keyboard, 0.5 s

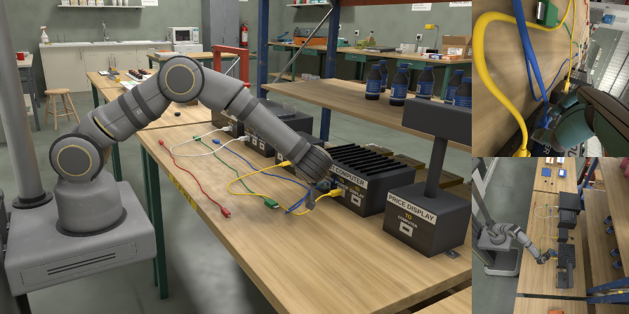R 220 403 877, 68 58 45, -57 4 82, 5, tips 14 26 104, 13 50 105, 6 38 53. Base. Camera 444, 0 35 94, 100 0 0

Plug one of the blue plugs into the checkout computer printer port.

> f1 w3 e3 x5
